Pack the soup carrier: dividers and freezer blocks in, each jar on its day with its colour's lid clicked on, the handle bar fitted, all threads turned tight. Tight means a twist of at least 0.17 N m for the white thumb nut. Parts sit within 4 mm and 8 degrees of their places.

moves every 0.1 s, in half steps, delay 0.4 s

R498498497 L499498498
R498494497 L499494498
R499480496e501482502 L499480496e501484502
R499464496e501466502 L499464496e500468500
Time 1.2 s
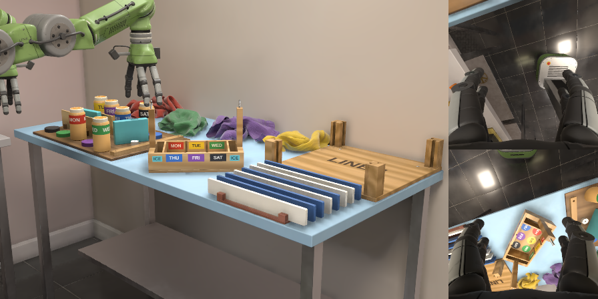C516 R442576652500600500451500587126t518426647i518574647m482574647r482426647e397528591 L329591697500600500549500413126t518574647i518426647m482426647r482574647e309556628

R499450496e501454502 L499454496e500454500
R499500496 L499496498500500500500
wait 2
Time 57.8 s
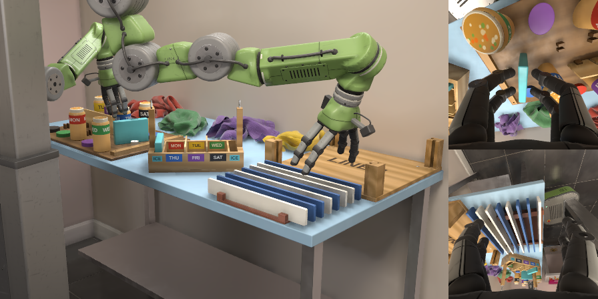C516 R555594562479594528421500439126t518426647i518574647m482574647r482426647e494537563 L408602727516598508455500589026t518521647i518479647m482479646r482521646e370567656

L498522501
L500532500
L500534500
L497530500500500500500
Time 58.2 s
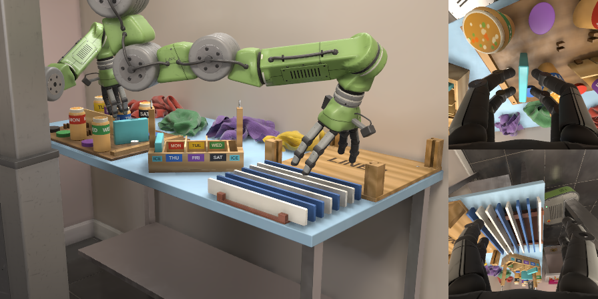C516 R555594562479594528421500439126t518426647i518574647m482574647r482426647e494537563 L409603727516598508455500589026t518521647i518479647m482479646r482521646e370567656

L497522500
L497512500
hold
hold
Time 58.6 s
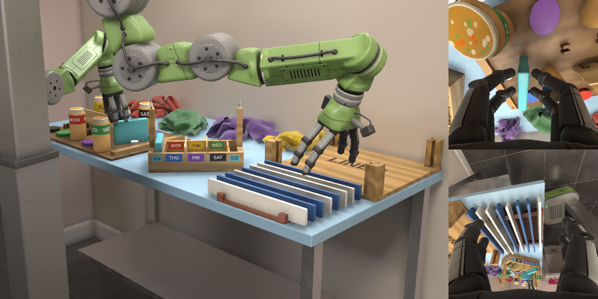C516 R555594562479594528421500439126t518426647i518574647m482574647r482426647e494537563 L409610727516598508455500589026t518521647i518479647m482479646r482521646e369570655

Lt500497500i500503500m500502500r500498500
Lt500495500i500505500m500504500r500496500
Lt500495500r500496500
Lt500495500i500505500m500504500r500496500
Lt500499500i500501500m500504500r500496500
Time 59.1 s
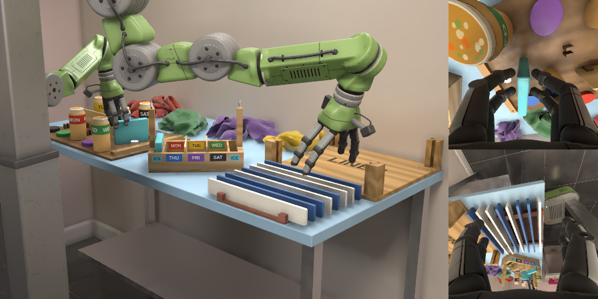C516 R555594562479594528421500439126t518426647i518574647m482574647r482426647e494537563 L409612727516598508455500589026t518521647i518479647m482479646r482521646e369571654

Lt500498499i500502499m500501500r500499500
Lt500489496i500516494m500514495r500486495
Lt500480490i500528486m500526487r500474487
Lt500474486i500535480m500534481r500466480
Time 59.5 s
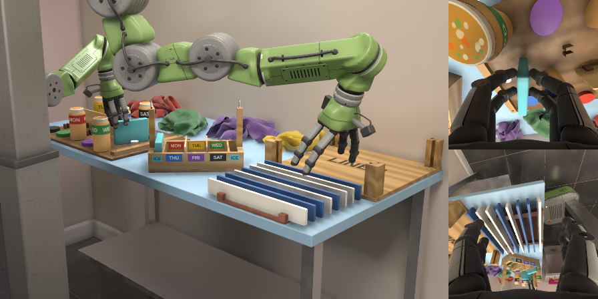C516 R555594562479594528421500439126t518426647i518574647m482574647r482426647e494537563 L409611727516598508455500589019t518517647i518482647m482483647r482517647e369571654

Lt500475487r500467481
Lt500476488m500532482r500468482
hold
hold
L497484500
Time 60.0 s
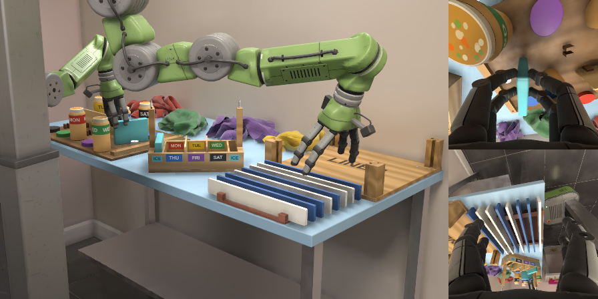C516 R555594562479594528421500439126t518426647i518574647m482574647r482426647e494537563 L409612727516598508455500589015t518514646i518484646m482484646r482515646e369571654

L499466498
L507452493500496500500
L519446482500492500500
L537444466500486500500
L552448453500482500500
L566454444500478500500
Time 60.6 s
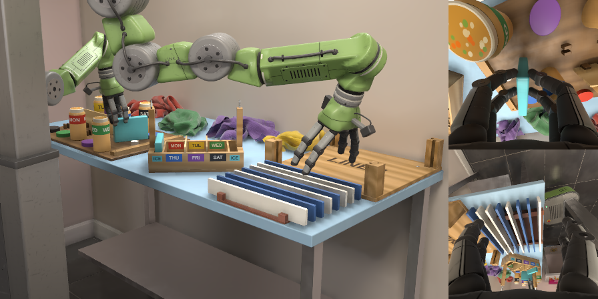C516 R555594562479594528421500439126t518426647i518574647m482574647r482426647e494537563 L409607727516598508454500589015t519514646i518484646m482484646r482515646e370569655

L574460438499474498500
L576466434499472498500
L576468434499472498500e528484488
L579474434499472498500
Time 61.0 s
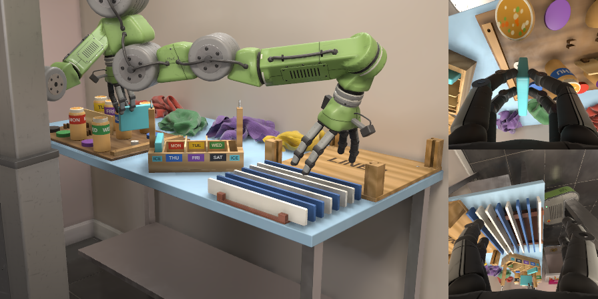C516 R555594562479594528421500439126t518426647i518574647m482574647r482426647e494537563 L419596719514599510444499583015t519514646i518484646m482484646r482515646e373565653

R497498500 L579476434500472497500
L579482432500472497500
L581484431499472498500
L580490433499472498500
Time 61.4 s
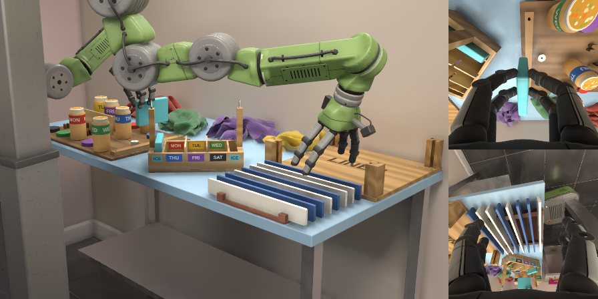C516 R555594562479594527421500439126t518426647i518574647m482574647r482426647e494537563 L434590707512599512430500571015t519514646i518484646m482484646r482515646e378563651

L581492435500472497500
L581496435500472497500
L581498435499472498500
L583502437499472498500
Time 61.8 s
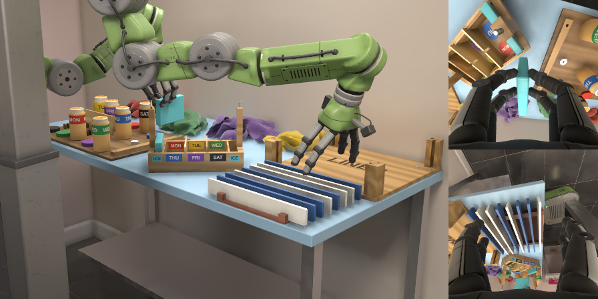C516 R555594562479594527421500439126t518426647i518574647m482574647r482426647e494537563 L454586691508599515415499552015t519514646i518484646m482484646r482515646e391560648

L586506441500472497500
L588514448500470497500
L586522456500468497500
L580526471500470497500
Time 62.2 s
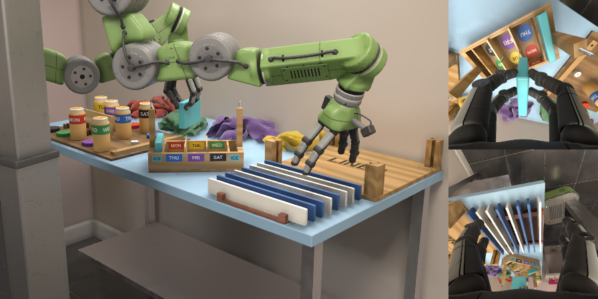C516 R555594562479594527421500439126t518426647i518574647m482574647r482426647e493537563 L470586678505599516406499535015t519514646i518484646m482484646r482515646e401559646

L569528483500474497500
L551526496500480497500
L533518501499486496500
L514508502
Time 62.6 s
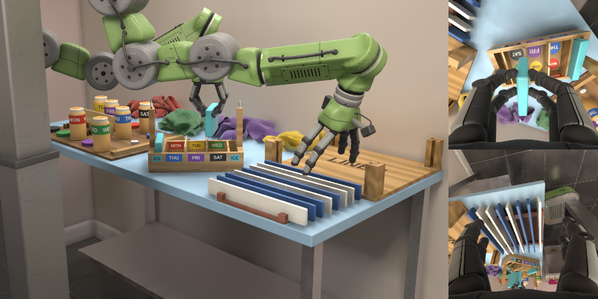C516 R555594562479594527421500439126t518426647i518574647m482574647r482426647e493537563 L490590667501599517401499513015t519514646i518484646m482484646r482515646e418556643

L501500504500498497500
hold
Le494478499
hold
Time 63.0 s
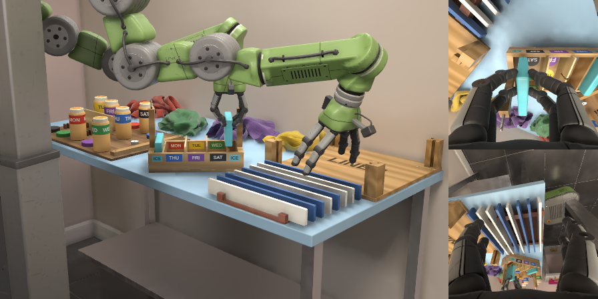C516 R556594562479594528421500439126t518426647i518574647m482574647r482426647e493537563 L502596664498599517400499497015t519514646i518484646m482484646r482515646e428550642

hold
L500500503502502499500
L503504505
L505504507503502498500
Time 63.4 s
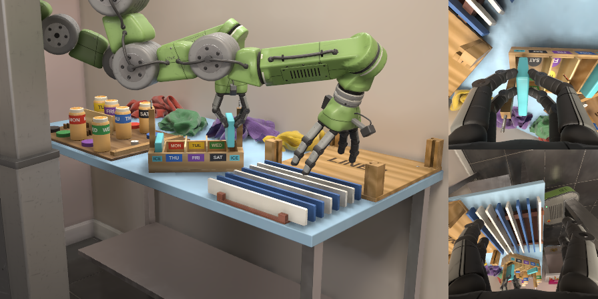C516 R555594562479594528421500439126t518426647i518574647m482574647r482426647e493537563 L503596665499599517400500496015t519514646i518484646m482484646r482515646e428549643

L505504507
L502504503502502499500
L498506501
L496510498
L496510498
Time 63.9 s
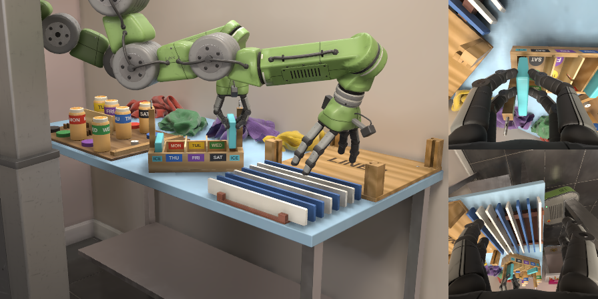C516 R555594562479594528421500439126t518426647i518574647m482574647r482426647e493537563 L504598666500598518400500497015t519514646i518484646m482484646r482515646e429549643

L496508498
L496506501
L496504501
hold
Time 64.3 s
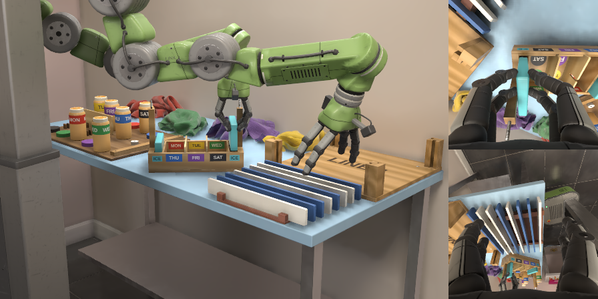C516 R555594562479594528421500439126t518426647i518574647m482574647r482426647e493537563 L505600667500598518400501497015t519514646i518484646m482484646r482515646e429549643

L496496498
hold
L496498498
L497508500
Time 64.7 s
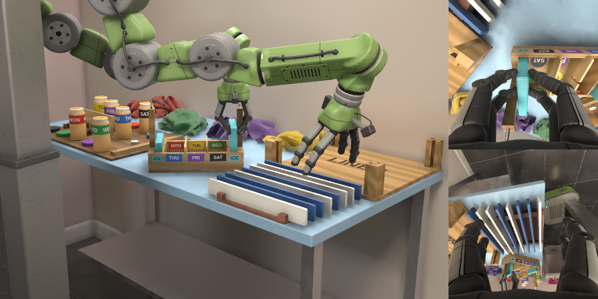C516 R555594562479594528421500439126t518426647i518574647m482574647r482426647e493537563 L505602667500598518400501497015t519514646i518484646m482484646r482515646e429549643

L497522500
L497534500
L496538498
L494530499t500477488i500534481m500533481
L497520500
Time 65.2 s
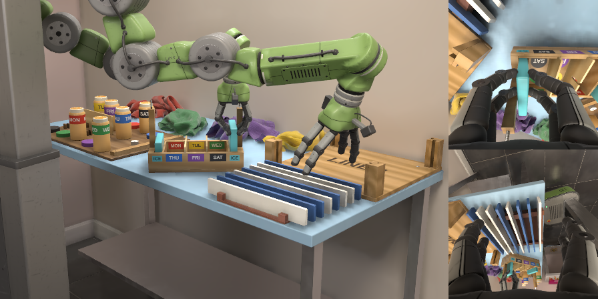C516 R555594562479594528421500439126t518426647i518574647m482574647r482426647e493537563 L505604666500598518400501498015t519514646i518484646m482484646r482515646e428550643

L497508500
hold
hold
L494500499t500488495i500519492m500518492r500483493
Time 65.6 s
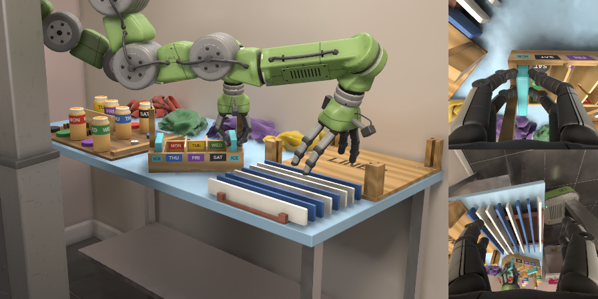C516 R555594562479594528421500439126t518426647i518574647m482574647r482426647e493537563 L505612666500598518400501498015t519514646i518484646m482484646r482515646e428551643

Lt501500500i500501500m500501500r500499500
Lt500501500i500499500m500499500r500501500
Lt500501500i500499500m500499500r500501500
Lt500502500i500499500m500499500r500501500
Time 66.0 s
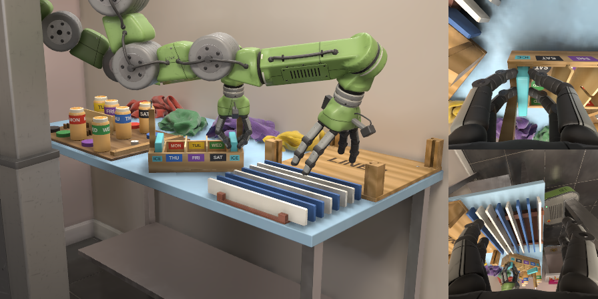C516 R555594562479594528421500439126t518426647i518574647m482574647r482426647e493537563 L505612667500598518400501498015t519514646i518484646m482484646r482515646e428551643

Lt500502500i500498500m500498500r500502500
Lt500503500i500497500m500497500r500504500
L497498500r500503500
Lt500502500i500499500r500501500
Lt500502500r500501500
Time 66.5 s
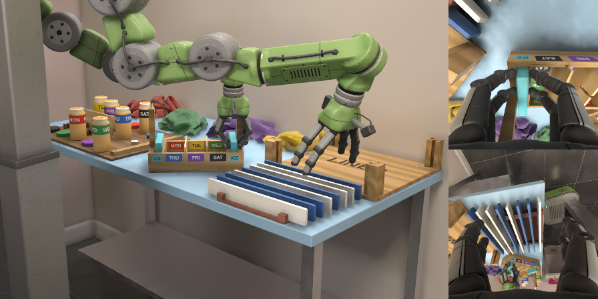C516 R555594562479594528421500439126t518426647i518574647m482574647r482426647e493537563 L505613666500598519400501498020t519517646i518481647m482482646r482518646e428551643

hold
Lm500499500r500501500
Lt500501500
Li500499500
Lr500501500
L496490501
L494476499
L495462496
L491456491
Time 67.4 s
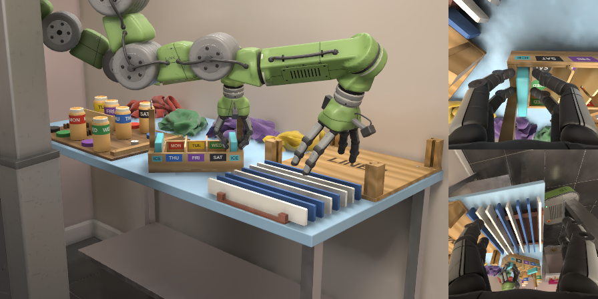C516 R555594562479594528421500439126t518426647i518574647m482574647r482426647e493537563 L505613666500598519400501498028t519522647i518478647m482478646r482521646e428551643

L481462484t500506500i500494500m500494500r500506500
L469472478498500501500t500510500i500490500m500490500r500510500
L454480481i500491500
L441484493498500501500
